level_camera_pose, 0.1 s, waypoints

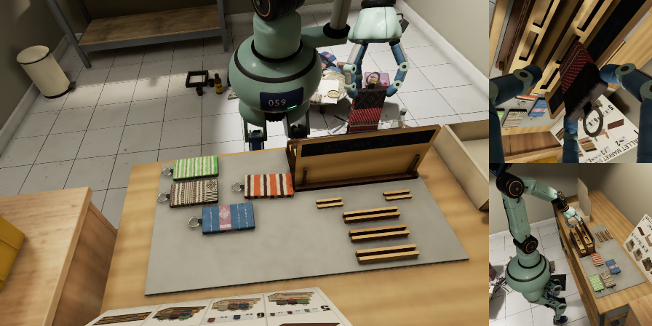R 223 384 507, -4 90 -44, 10 -43 -90, 68, tips 0 -42 147, 37 21 147, -36 21 146. Base. Camera 612, -6 76 64, 100 8 0
R556596377496590456510457410068t500500500i500500500m500500500 B500500500

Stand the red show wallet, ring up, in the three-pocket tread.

R556596377496590457512457410065i497499500m504499500
